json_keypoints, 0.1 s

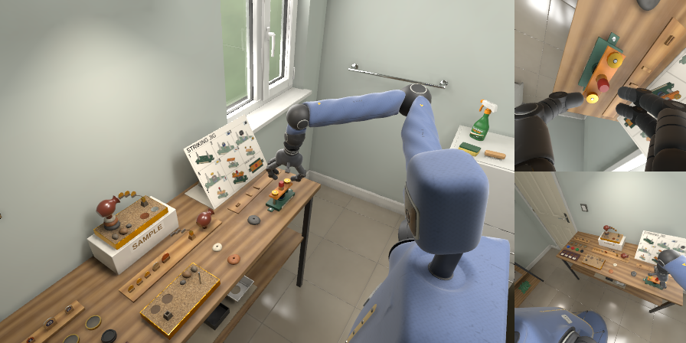R 669 -527 136, 24 -21 -95, 91 38 15, 53, tips 0 -38 164, 15 37 167, -15 38 167. Base. Camera 120 515 995, 45 -68 -58, -83 -55 0
{"arm": {"points": [641.0, -501.9, 249.8, 636.2, -540.7, 130.5, 702.8, -512.8, 141.2], "thumb": [0.0, -38.2, 164.4], "index": [15.2, 37.1, 166.7], "middle": [-15.2, 37.7, 166.9]}, "base": [0.0, 0.0, 0.000]}

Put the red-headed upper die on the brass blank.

{"arm": {"points": [611.9, -496.5, 283.0, 607.0, -529.3, 161.1, 678.4, -499.5, 175.7], "thumb": [0.0, -41.3, 166.8], "index": [15.2, 39.4, 168.5], "middle": [-15.2, 40.1, 168.8]}, "base": [0.1, 0.0, 0.000]}
